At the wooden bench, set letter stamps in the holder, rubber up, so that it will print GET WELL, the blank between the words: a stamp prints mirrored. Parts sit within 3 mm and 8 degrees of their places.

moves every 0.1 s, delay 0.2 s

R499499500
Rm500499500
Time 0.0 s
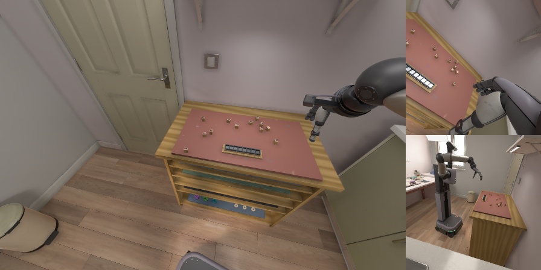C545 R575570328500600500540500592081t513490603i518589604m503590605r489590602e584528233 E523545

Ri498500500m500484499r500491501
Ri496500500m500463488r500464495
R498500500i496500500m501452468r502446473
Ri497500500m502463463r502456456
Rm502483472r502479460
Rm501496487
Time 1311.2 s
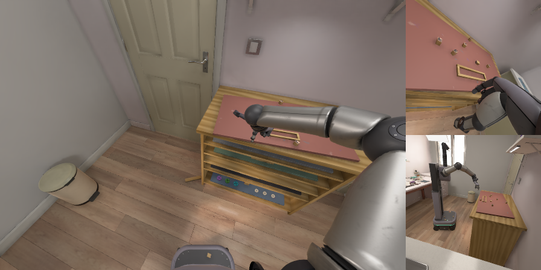C548 R559620356500600500587500550039t512504605i513575605m506537562r492534555e577545289 E500548

B481507500
B492503500
hold
hold
hold
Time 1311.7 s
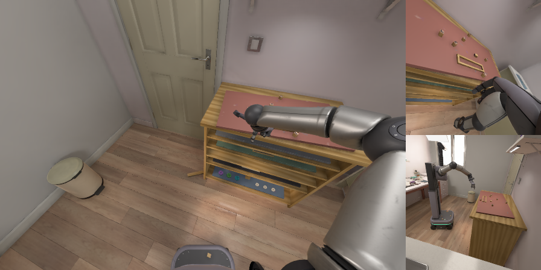C548 R559620356500600500587500550039t512504605i513575605m506537562r492534555e576545286 E500548

hold
hold
hold
hold
hold
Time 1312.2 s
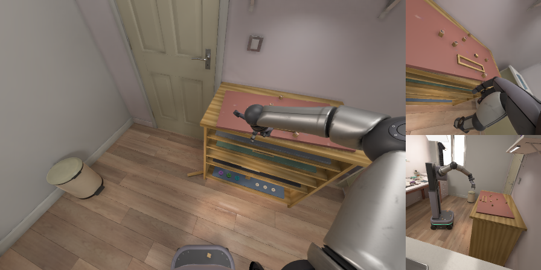C548 R559620356500600500587500550039t512504605i513575605m506537562r492534555e576545285 E500548

R499501499
R499506499e500507500
R499512499e500514500
R499519500e500521500
R499524500e500525500
R499529499e500528501
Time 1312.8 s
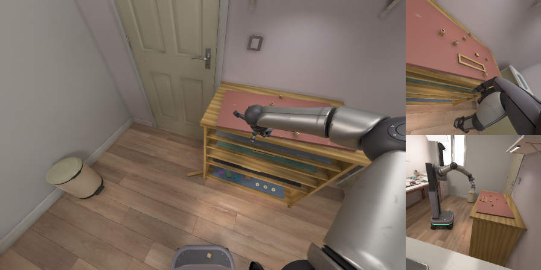C548 R559621356500600500587500550039t512504605i513575605m506537562r492534555e576545285 E500548

R499531499e500529501
R499530499e500528501
R499527500e500527501
R499524500e500525500
R499524499e500525500
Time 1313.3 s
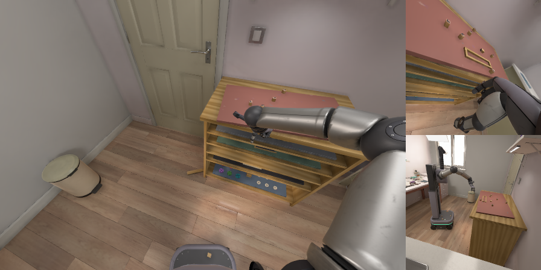C548 R559622356500600500587500550039t512504605i513575605m506537562r492534555e576546286 E500548

R499524499e500525500
R499524499e500525500
R499523499e500525499
R499526499e500527500
R499526499e500527500
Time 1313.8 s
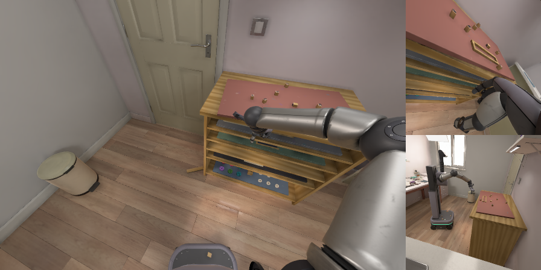C548 R559622356500600500587500550039t512504605i513575605m506537562r492534555e576546286 E500548

R499526500e500527500
R499525500e500527500
R499525500e500527500
R499526499e500527500
R499526499e500527500
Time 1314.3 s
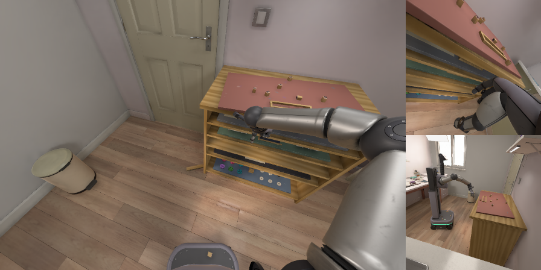C548 R559622356500600500587500550039t512504605i513575605m506537562r492534555e575546286 E500548

R499526499e500527500
R499525499e500527500
R500524500e500526499
R500521500e501526498
R500516500e501521498
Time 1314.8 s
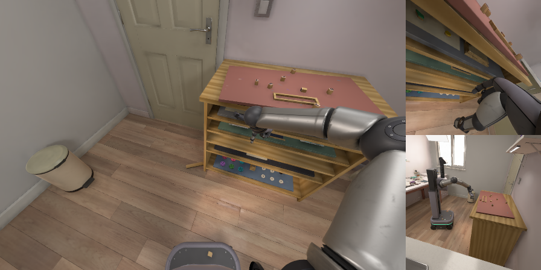C548 R559622356500600500587500550039t512504605i513575605m506537562r492534555e575545286 E500548

R499510499e501514499
hold
hold
hold
hold
